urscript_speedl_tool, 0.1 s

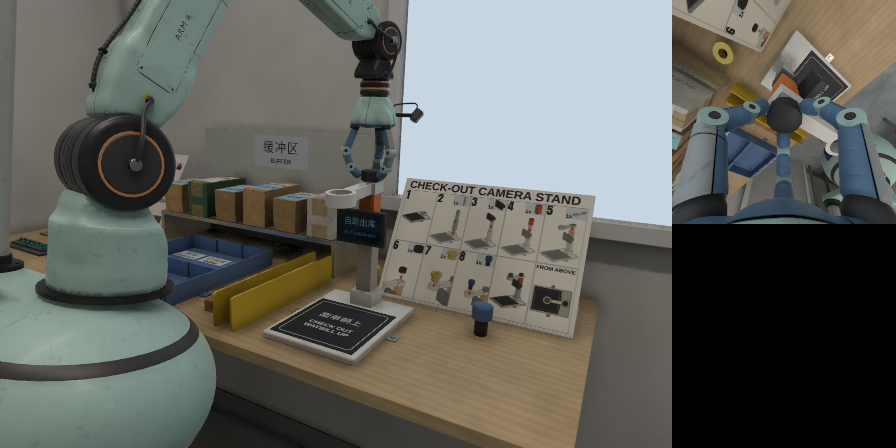R 76 116 985, 0 100 0, -39 0 -92, 40, tips 0 -28 146, 24 15 146, -25 14 146. Base. Camera 420, 1 23 97, 100 -3 0

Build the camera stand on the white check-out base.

speedl(in_tool([0.000, 0.000, 0.000, 0.00, 0.00, -2.09]), a=5)
rq_move(179)
set_thumb([0.000, 0.000, 0.000])
set_index([0.000, 0.000, 0.000])
set_middle([0.000, 0.000, 0.000])
set_base([0.000, 0.000, 0.00])
